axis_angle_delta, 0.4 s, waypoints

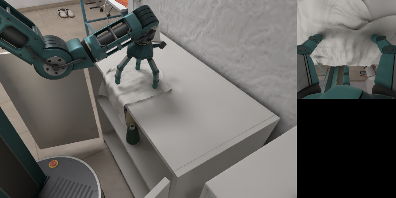R 368 341 820, -10 -11 -99, 26 -96 8, 135, tips 0 -76 152, 66 38 152, -66 38 152. Camera 570 -262 1287, -19 72 -67, 97 26 1

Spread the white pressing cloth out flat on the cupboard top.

position: -3.2 -3.3 -0.4; rotation: -0.55 0.83 0.00 1.0; gripper: 13.5; thumb: 0.0 0.0 0.0; index: -0.1 0.0 0.0; middle: 0.1 0.0 0.0
